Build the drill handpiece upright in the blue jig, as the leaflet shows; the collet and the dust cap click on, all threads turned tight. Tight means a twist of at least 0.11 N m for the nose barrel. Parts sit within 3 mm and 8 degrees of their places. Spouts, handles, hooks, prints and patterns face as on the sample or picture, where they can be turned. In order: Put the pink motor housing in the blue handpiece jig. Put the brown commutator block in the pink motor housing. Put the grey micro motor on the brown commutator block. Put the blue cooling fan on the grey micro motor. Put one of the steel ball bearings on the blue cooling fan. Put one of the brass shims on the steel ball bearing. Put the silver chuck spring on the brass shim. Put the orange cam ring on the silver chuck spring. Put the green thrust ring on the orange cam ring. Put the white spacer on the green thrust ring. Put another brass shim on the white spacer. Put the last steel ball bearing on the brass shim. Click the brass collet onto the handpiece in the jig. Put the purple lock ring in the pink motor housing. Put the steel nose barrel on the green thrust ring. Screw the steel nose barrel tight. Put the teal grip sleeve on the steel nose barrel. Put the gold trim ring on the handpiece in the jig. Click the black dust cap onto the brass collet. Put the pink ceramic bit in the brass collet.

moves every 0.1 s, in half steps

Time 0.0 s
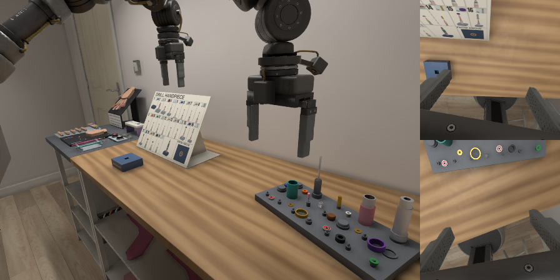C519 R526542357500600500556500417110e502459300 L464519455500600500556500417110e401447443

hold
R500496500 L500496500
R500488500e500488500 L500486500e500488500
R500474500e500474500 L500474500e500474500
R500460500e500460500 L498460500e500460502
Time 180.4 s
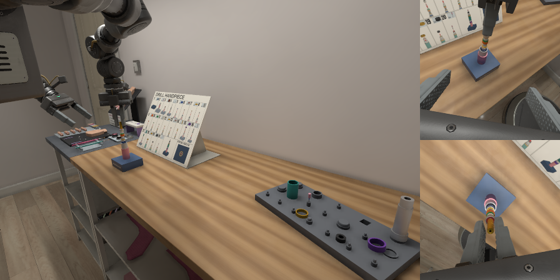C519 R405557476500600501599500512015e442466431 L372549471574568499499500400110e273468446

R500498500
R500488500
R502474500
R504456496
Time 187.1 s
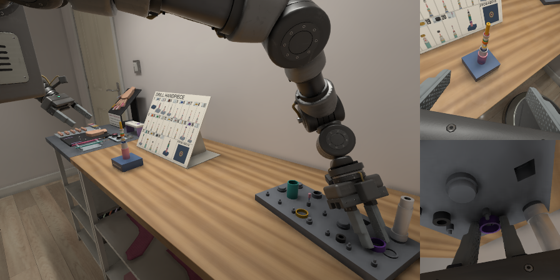C519 R576593347520581445596494527029e531490360 L372549471574568499499500400110e273468446

R498486502
R494474506500498500500
R479460517502490500500
R459458528502482502500
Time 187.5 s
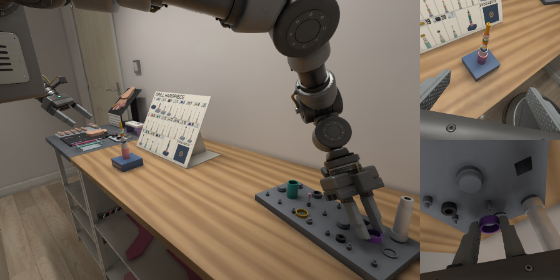C519 R574588350523582447595494531029e533486357 L372549471574568499499500400110e273468446

R438462546500472502500
R424468559500466502500
R415474567500460502500
R413478569500460502500
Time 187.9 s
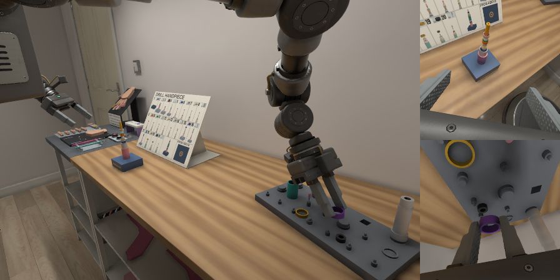C519 R559581361534582454585494553029e535479354 L372549471574568499499500400110e273468446

R411480569500460502500
R411480569500460502500
R409478569500458502500e486490557
R411478569500460502500e479482575
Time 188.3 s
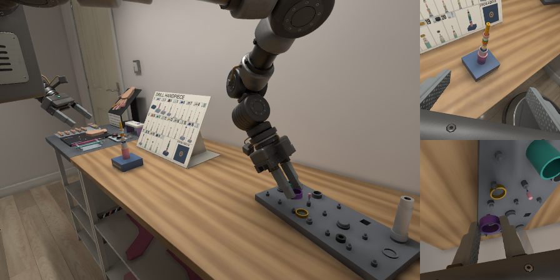C519 R542577375544583466567495574029e533478362 L372549471574568499499500400110e273468446

R411478569500460502500e468472595
R409480569500460502500e460470603
R409478569500460502500e448474606
R409478569500460502500e438474608
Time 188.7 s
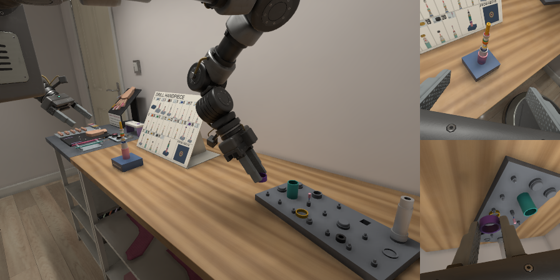C519 R524573389551583479544495590029e526473381 L372549471574568499499500400110e273468446

R409478569498460502500e432476605
R409478569498460502500e420470607
R409478571498460502500e414472601
R409478571500460502500e404464594 Le498500500
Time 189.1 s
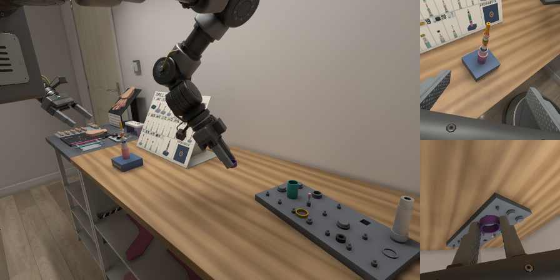C519 R506569403554584493518496598029e510467402 L372549471574568499499500400110e273468446

R407478569500460502500e403468582
R407478569500458502500e411476567
R407480569498460502500e410470559
R407480569498460502500e402464554
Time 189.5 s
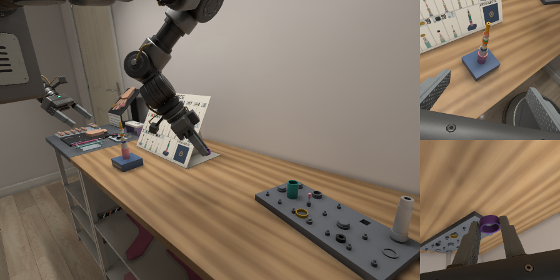C519 R488564417553584508490497599029e492462417 L372549471574568499499500400110e273468446

R407478569498460502500e406468544
R405478570500458502500e421474533
R405478570500458502500
R407478569500460502500
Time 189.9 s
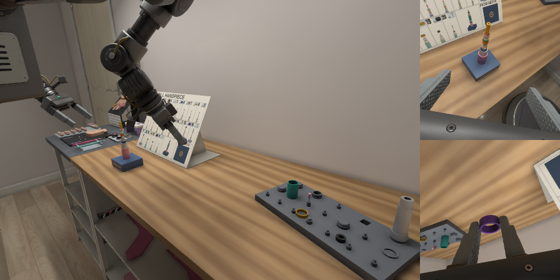C519 R469560430548585521463498593029e475456425 L372549471574568499499500400110e273468446

R407478569498460502500
R405478568498458502500
R403478568500458502500e444478510
R403478568500460502500
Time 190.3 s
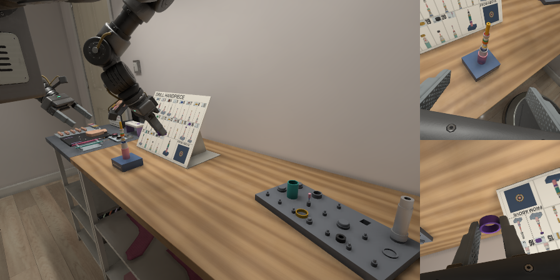C519 R451556444540586533439498579029e464452427 L372550471574568499499500400110e273468446

R405478566500460500500
R403478566498458500500
R405478566498458500500
R405478566500460502500
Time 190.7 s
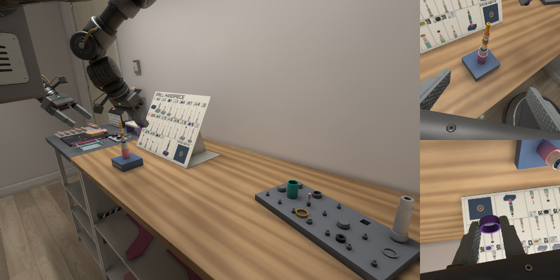C519 R434552456531586540421500562029e455449429 L372549471574568499499500400110e273468446

R405478566500460502500
R403478566500458502500
R412480561498462500500
R422482551500466500500
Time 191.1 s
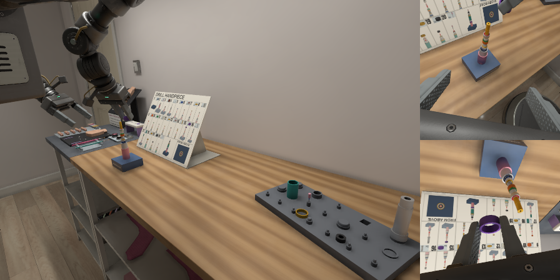C519 R414547470518587546407500536029e448448429 L372549471574568499499500400110e273468446

R440486540500474500500
R457490528500482500500
R473494517500488502500
R486496509
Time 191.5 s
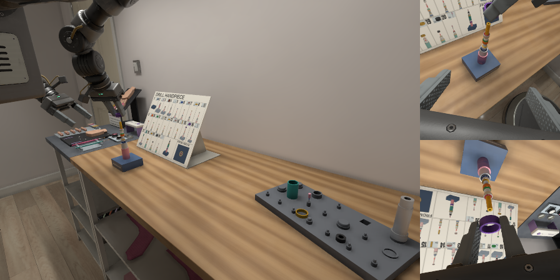C519 R406546476512587548403500524029e444448429 L372549471574568499499500400110e273468446

R496498504
R498500502500498500500
R500500500
hold
hold
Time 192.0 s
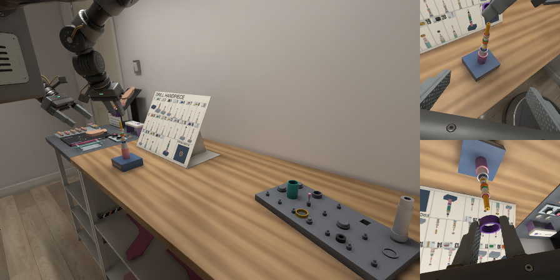C519 R405545476511587548403500523029e444448429 L372549471574568499499500400110e273468446

R502510498
R502520498500502498500
R500530498
R500532500
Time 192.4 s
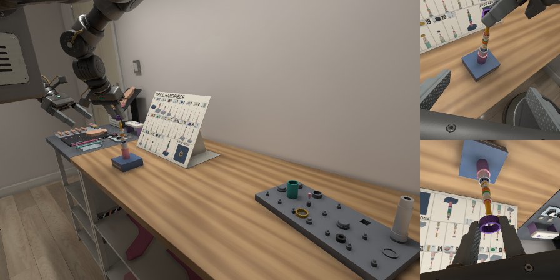C519 R406549476512587548403500524029e443450430 L372549471574568499499500400110e273468446

R500538500
R500544498e500542506
R500552498e508558506
R500560500
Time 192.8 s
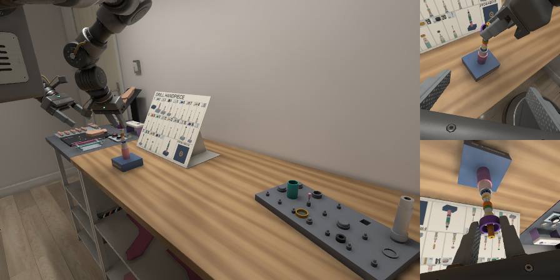C519 R405559476512587548403500524029e443459431 L372549471574568499499500400110e273468446

R502566500
R500564500e500558502
R500554498e508556500
R500538500e508546498
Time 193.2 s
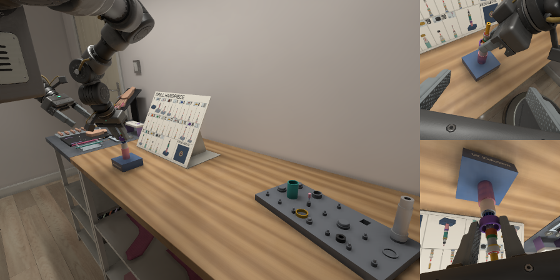C519 R405571476512587548403500524029e443470431 L372550471574568499499500400110e273468446

R502526500
R500516500
R500508498
hold
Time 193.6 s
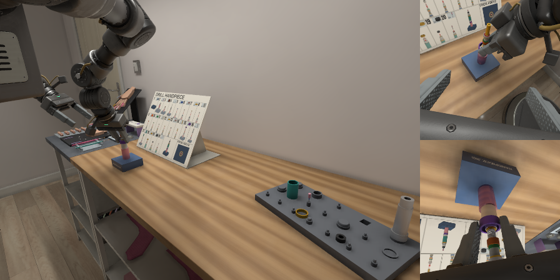C519 R406573476512586549403500524029e444474431 L372549470574568499499500400110e273468446

R500506500498500500500
hold
hold
R500502498
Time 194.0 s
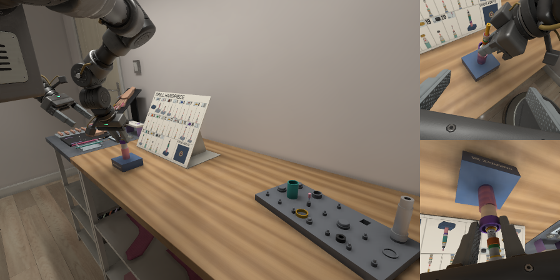C519 R406573476512587548403500524029e444474431 L372549470574568499499500400110e273468446

R500498498
R500496500
R500494500
hold
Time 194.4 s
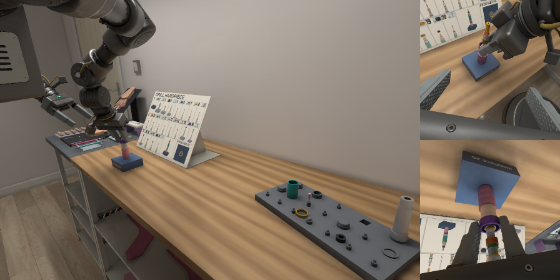C519 R406572476512587548403501524029e444474431 L372550471574568499499500400110e273468446

hold
hold
hold
R500502500
R500506500
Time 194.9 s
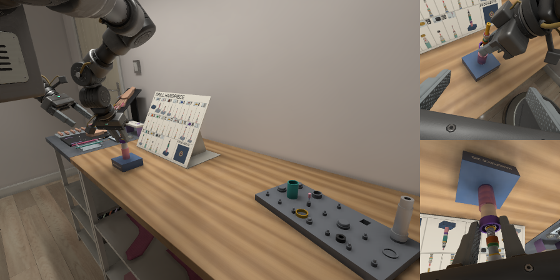C519 R406572476512587548403501524029e444474431 L372549471574568499499500400110e273468446

R500508500
R500506500
hold
hold
R502500500
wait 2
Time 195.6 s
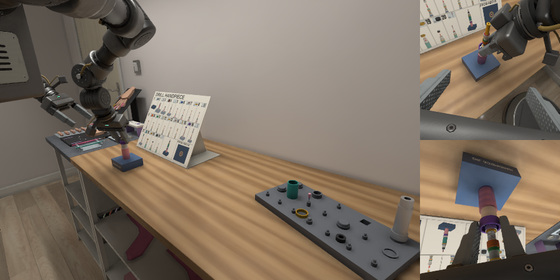C519 R406574476512587548403501524029e444475431 L372549471574568499499500400110e273468446

hold
R500506500
R500512500
R500520498
R500522498
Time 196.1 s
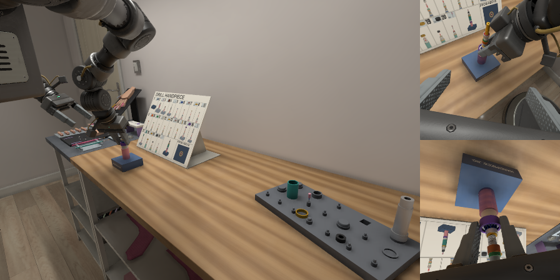C519 R406576476512587548403501524029e444476431 L372549471574568499499500400110e273468446

R500518498
R500510500
R500504500
hold
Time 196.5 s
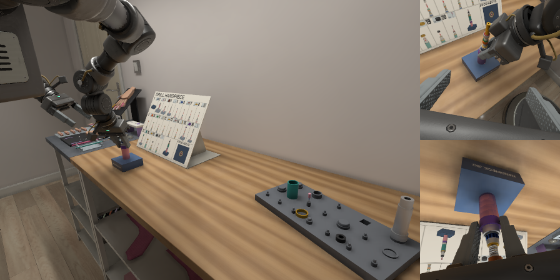C519 R406578476512587548403501524029e443478430 L372549471574568499499500400110e273468446

R500500500
hold
hold
R500500500500500500510
R500500500500500500507
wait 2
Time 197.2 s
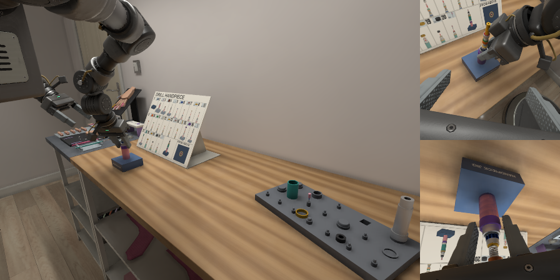C519 R406579476512587548403501524036e443479430 L372549471574568499499500400110e273468446

R500494500
R500482500
R500462500
R502442500
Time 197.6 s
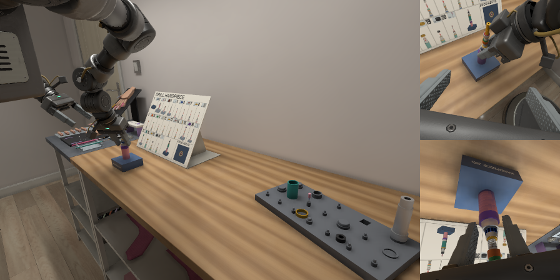C519 R406575476512587548403501524036e444476431 L372549471574568499499500400110e273468446

R500420498
R500398500e510422502
R500394498e508414498
R504406498
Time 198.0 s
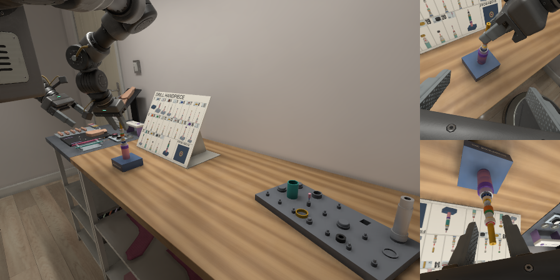C519 R406557476512587548403500524036e446462431 L372550471574568499499500400110e273468446

R516426489498498500500
R539450475496496500500
R566472458494494502500
R586492445494492502500
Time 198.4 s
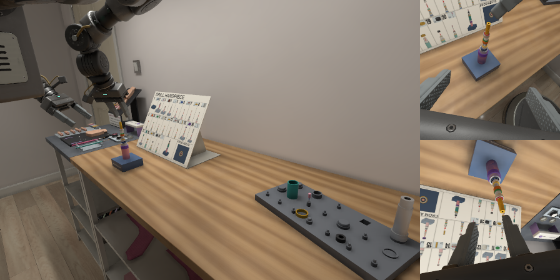C519 R412546471511588547402501521036e455453429 L371549471574568499499500400110e273468446

R596504438492490502500
R599510436492490502500
R599510436492490502494e608496462
R599512436492490500500
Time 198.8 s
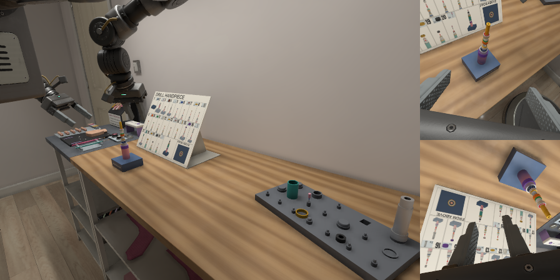C519 R431547459507590543401500515036e478451423 L372549471574568499499500400110e273468446

R597510436490490500500
R599512434490490500500
R599510436492490502500
R599512436492490502500e609508416
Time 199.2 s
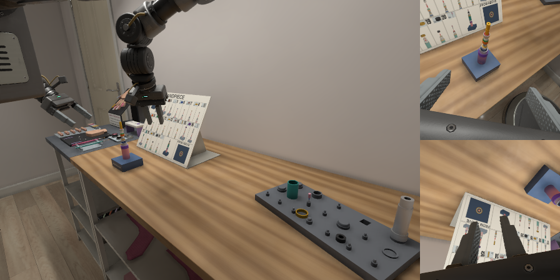C519 R450549446503592538400501508030e500453411 L372549471574568499499500400110e273468446

R599510436492490500500
R599510436492490500500
R599510436492492500500
R599510436492492500500
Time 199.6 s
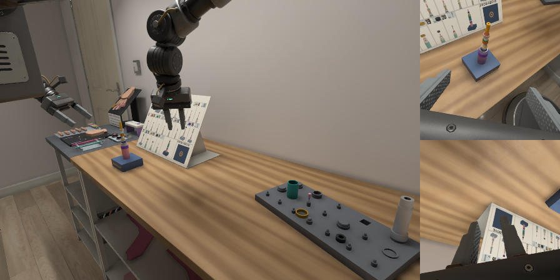C519 R470551433501594533400500501030e519455390 L372549471574568499499500400110e273468446

R599510436492490500500e577534373
R599510436492490500500
R599510436490490500500
R599510436492490498500
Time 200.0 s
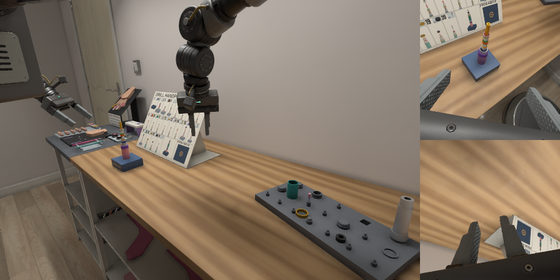C519 R489553420499596528400500494030e533461365 L372549471574568499499500400110e273468446

R597510436492490498500
R599512434492490498500
R599510436492490500500
R599510436492490500500
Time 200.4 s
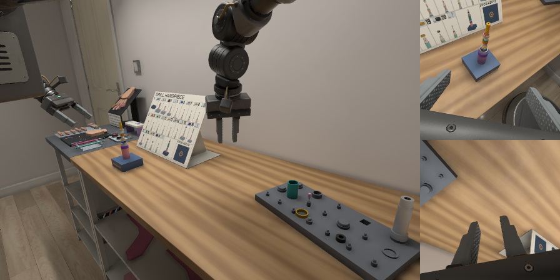C519 R509555407497597523401500487030e537465341 L372549471574568499499500400110e273468446

R599510436492490498500
R599510436492490498500
R599510436492490498500
R599510436492490498500
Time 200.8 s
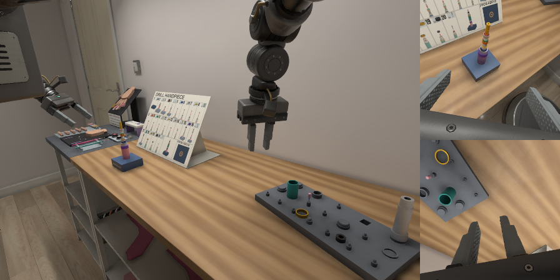C519 R528557394496598517402500480030e537469325 L372549471574568499499500400110e273468446

R599510436492490496500
R601510436490490496500
R599510436490490496500
R599510436492490498500
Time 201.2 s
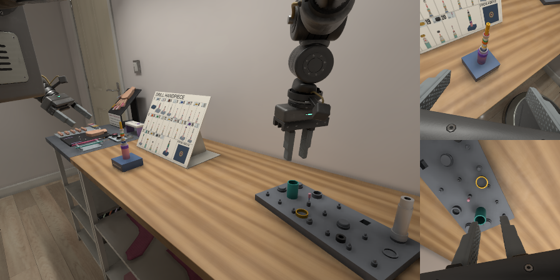C519 R548559381497599511404500474030e536470318 L372549471574568499499500400110e273468446

R599510436492490498500
R601510436492490496500
R601510436492490496500
R600508438492490496500
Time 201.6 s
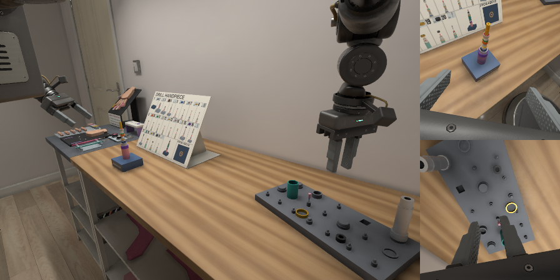C519 R567561368498600507406500467030e536470318 L372549471574568499499500400110e273468446

R596510438492490496500
R594512442492490496500
R582514447492492496500
R566518460494494496500
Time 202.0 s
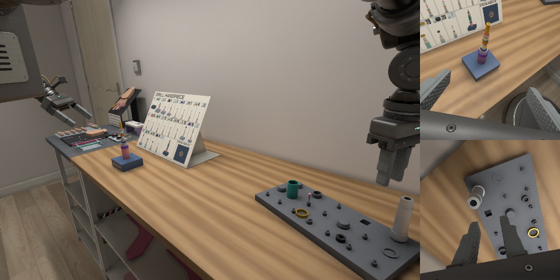C519 R586564356499600502408500461030e537470327 L372549471574568499499500400110e273468446

R541520476496496496500
R520520489498496498500
R506512496
hold
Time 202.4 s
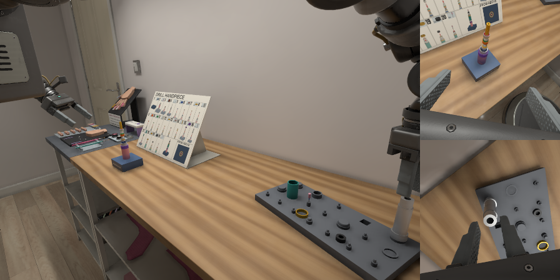C519 R591567353500600500409500459030e537472333 L372549471574568499499500400110e273468446

hold
R500508502
R500520502
R500534502500502500500
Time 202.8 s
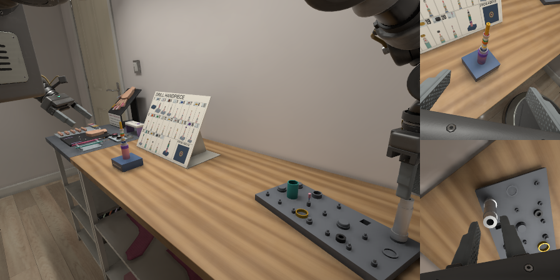C519 R591569353501600500409500459030e537473334 L372549471574568499499500400110e273468446

R500544500
R500544500
R500536500
R500522500
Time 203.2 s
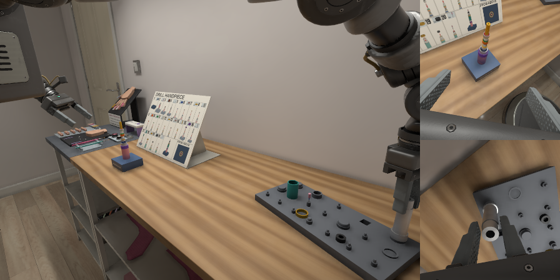C519 R591577353500600500408500460030e537477337 L372549471574568499499500400110e273468446

R500512498
R500506500
R500502500
hold
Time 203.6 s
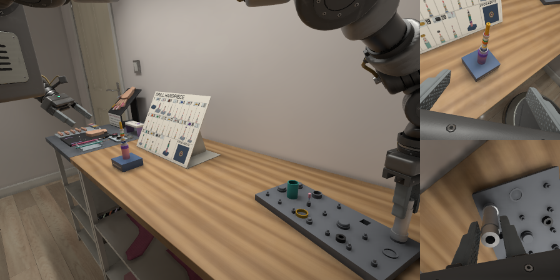C519 R591579353501600500408501460030e537478338 L372549471574568499499500400110e273468446

hold
hold
R498500500500500500470
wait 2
R500498500
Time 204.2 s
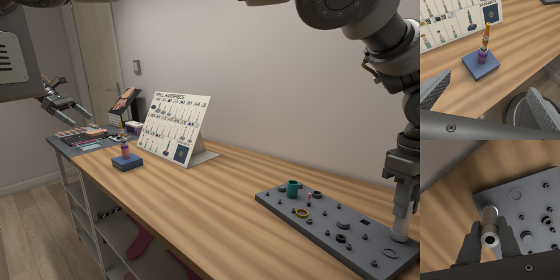C519 R591579353501600500408501460023e537478337 L372549471574568499499500400110e273468446

hold
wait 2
R500486500
R496470502
R484448511
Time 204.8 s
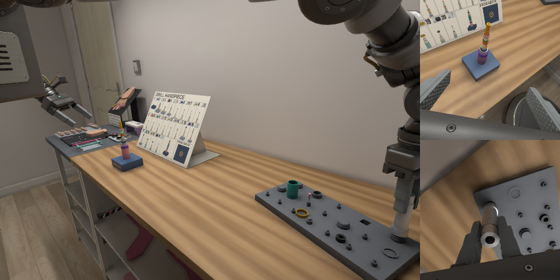C519 R591575353501600500408501460023e537476336 L372549471574568499499500400110e273468446

R463434523
R436436540
R416450553
R404466562
